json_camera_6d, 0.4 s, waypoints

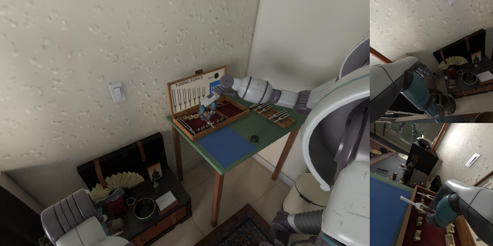R 134 -36 1122, -7 83 55, -94 13 -31, 5, tips 21 40 153, 23 77 155, 9 55 79. L -293 314 577, 5 79 61, 73 39 -56, 119, tips 21 13 152, 30 -130 154, 6 -130 154. Base. Camera 748, -5 -79 -61
{"right": {"position": [0.134, -0.036, 1.122], "rotation": [0.325, 0.537, -0.779, -0.943, 0.126, -0.307], "gripper": 0.005, "thumb": [0.021, 0.040, 0.153], "index": [0.023, 0.077, 0.155], "middle": [0.009, 0.055, 0.079]}, "left": {"position": [-0.293, 0.314, 0.577], "rotation": [0.678, -0.475, 0.561, 0.733, 0.386, -0.560], "gripper": 0.119, "thumb": [0.021, 0.013, 0.152], "index": [0.030, -0.130, 0.154], "middle": [0.006, -0.130, 0.154]}, "base": [0.000, 0.000, 0.000]}

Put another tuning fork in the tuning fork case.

{"right": {"position": [0.054, -0.026, 1.134], "rotation": [0.495, 0.488, -0.719, -0.866, 0.207, -0.456], "gripper": 0.000, "thumb": [0.023, 0.055, 0.149], "index": [0.025, 0.063, 0.150], "middle": [0.009, 0.055, 0.079]}, "left": {"position": [-0.293, 0.314, 0.577], "rotation": [0.678, -0.477, 0.559, 0.733, 0.387, -0.559], "gripper": 0.119, "thumb": [0.021, 0.013, 0.152], "index": [0.030, -0.130, 0.154], "middle": [0.006, -0.130, 0.154]}, "base": [0.000, 0.000, 0.000]}
